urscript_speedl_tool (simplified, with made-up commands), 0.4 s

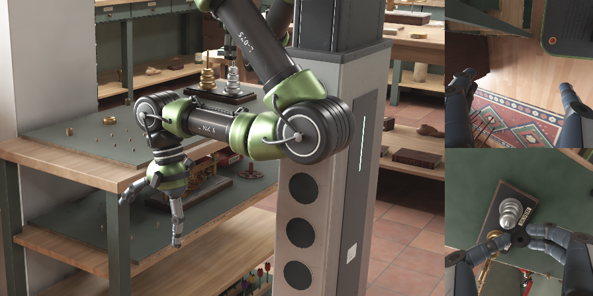R 39 409 2197, 0 100 -1, -8 -2 -100, 20, tips 0 -18 129, 12 18 131, -12 19 130. L -131 573 1267, -31 92 23, 74 39 -55, 126, tips 0 75 145, 12 -74 147, -12 -74 147. Base. Camera 565, 1 31 95, 100 -3 0

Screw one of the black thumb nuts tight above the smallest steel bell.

right: speedl(in_tool([0.009, -0.023, 0.000, 0.00, 0.00, 0.00]), a=5)
right: rq_move(245)
right: set_thumb([0.000, 0.000, 0.000])
right: set_index([0.000, 0.000, 0.000])
right: set_middle([0.000, 0.004, 0.002])
left: speedl(in_tool([0.000, 0.000, 0.000, 0.00, 0.00, 0.00]), a=5)
left: rq_move(0)
left: set_thumb([0.000, 0.000, 0.000])
left: set_index([0.000, 0.000, 0.000])
left: set_middle([0.000, 0.000, 0.000])
set_base([0.000, 0.000, 0.000])
